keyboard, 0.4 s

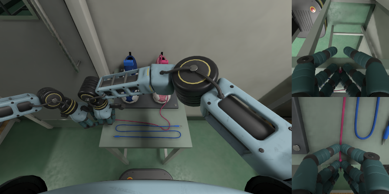R -170 535 242, 1 100 0, 0 0 -100, 0, tips 19 -6 131, 19 7 130, -19 7 131, -19 -7 131. L -232 552 241, 44 90 1, -3 0 100, 10, tips 19 13 131, 19 -13 131, -19 -13 131, -19 13 131. Base. Head 0 55. Camera 1371, 0 83 56, 100 0 0

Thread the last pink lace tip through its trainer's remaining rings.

L> x10 thumb 0 -4 0 index 0 4 0 middle 0 4 0 ring 0 -4 0
